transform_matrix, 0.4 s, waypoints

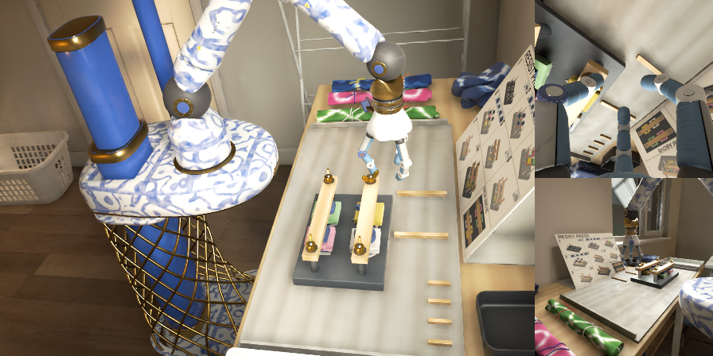R 521 -56 114, 0 -1 -100, 99 11 0, 51, tips 0 -36 148, 28 16 146, -28 16 147. Base. Camera 604 -1027 830, -29 76 -58, 96 23 -18
matrix: -0.108 0.994 -0.003 0.521 0.994 0.108 -0.010 -0.056 -0.009 -0.004 -1.000 0.114; gripper: 0.051; thumb: 0.000 -0.036 0.148; index: 0.028 0.016 0.146; middle: -0.028 0.016 0.147
base: 0.000 0.000 0.000

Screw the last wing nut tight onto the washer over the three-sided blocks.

matrix: -0.140 0.990 -0.002 0.515 0.990 0.140 -0.006 -0.091 -0.006 -0.003 -1.000 0.113; gripper: 0.047; thumb: 0.000 -0.030 0.146; middle: -0.028 0.016 0.146
base: 0.001 0.001 0.001
